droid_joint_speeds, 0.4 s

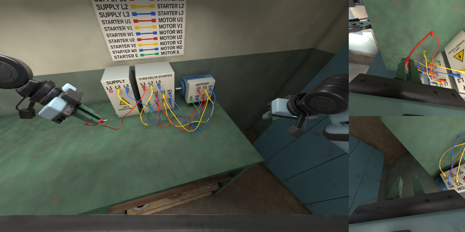R joints 64 63 -26 121 56 -97 50, 501 -389 1007, 48 -11 -87, 22 97 0, 26. L joints 110 71 -76 114 111 -76 -36, 451 273 1049, 10 -49 -87, 98 20 0, 10. Torso joints 436. Base. Head 0 46. Camera 178 0 1348, 70 0 -72, 0 -100 0

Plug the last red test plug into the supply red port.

[-0.01, 0.00, -0.01, 0.00, -0.01, 0.01, 0.00, 0.76, 0.13, -0.06, -0.18, 0.05, -0.64, 0.28, 1.40, 1.00, 0.003, 0.000, 0.000, 0.000, 0.00, 0.00]
